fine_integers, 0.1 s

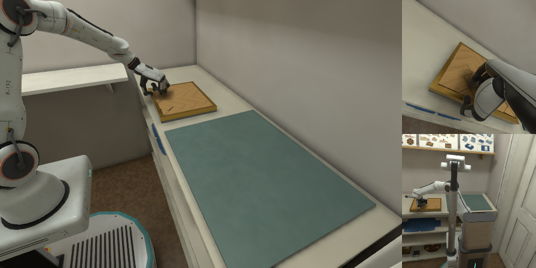R 537 469 870, 1 3 -100, 99 -12 1, 17, tips 24 39 155, 24 93 157, 9 61 100, -15 58 87, -31 56 80. Base. Camera 398 -493 1326, 31 73 -61, 92 -39 0
53747,46855,87042,-23422,-20691,-509,1650,2428,3938,15503,2419,9291,15681,912,6146,10011,-1458,5814,8739,-3115,5629,7979,0,0,0

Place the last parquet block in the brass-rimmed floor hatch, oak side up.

53719,46850,87627,-23425,-20691,-506,1682,2438,3948,15505,2450,9222,15686,913,6190,10087,-1462,5810,8937,-3019,5636,8105,11,-12,0
